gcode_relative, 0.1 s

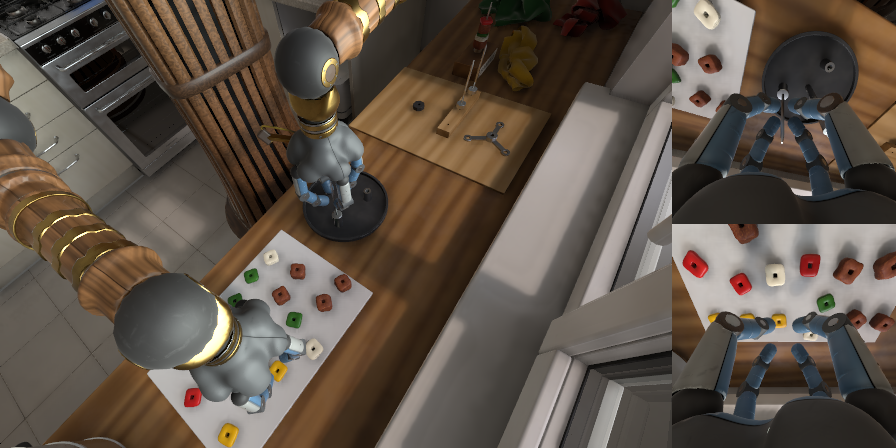R 735 -385 94, 0 0 -100, 56 83 0, 41, tips 0 -30 179, 30 0 179, 0 30 179, -30 0 179. L 581 -92 126, 0 0 -100, -98 22 0, 23, tips 0 22 179, 21 0 178, 0 -21 179, -22 0 178. Camera 904 -294 637, -44 26 -86, 66 74 -11

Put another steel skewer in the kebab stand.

T2 G91 G1 X-0.1 Y0.4 Z20.1 A0.0 B0.0 C-0.3 S23.7
